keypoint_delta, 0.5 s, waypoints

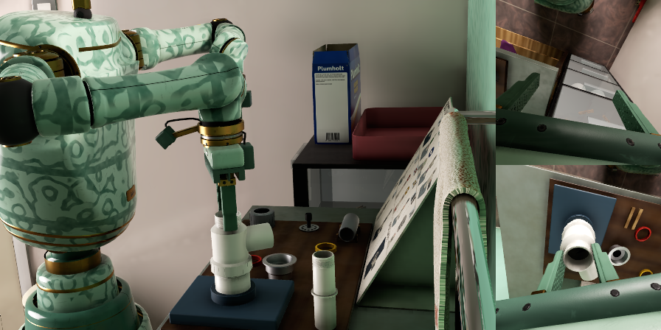R -53 349 988, 0 100 0, -17 0 98, 40. L -54 360 1588, 0 100 0, 14 0 99, 110. Base. Camera 514, -2 26 97, 100 6 0

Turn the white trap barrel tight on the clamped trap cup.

R500500500503501485495501514 L500500500500500500500500500 B500500500
